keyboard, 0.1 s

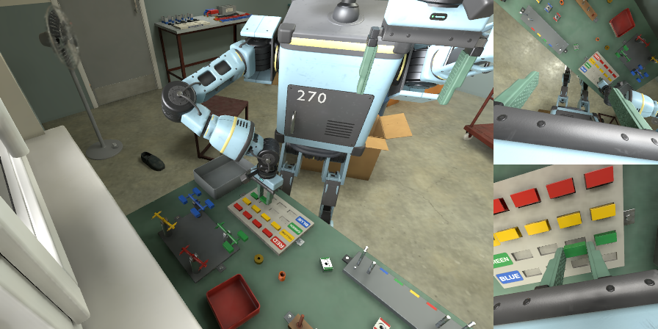R 71 702 656, -1 100 1, -66 -1 75, 33. L 246 171 392, 0 100 1, -96 0 29, 110. Base. Camera 1509, 0 64 77, 100 -1 0

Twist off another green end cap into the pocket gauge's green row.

R> f2 x33
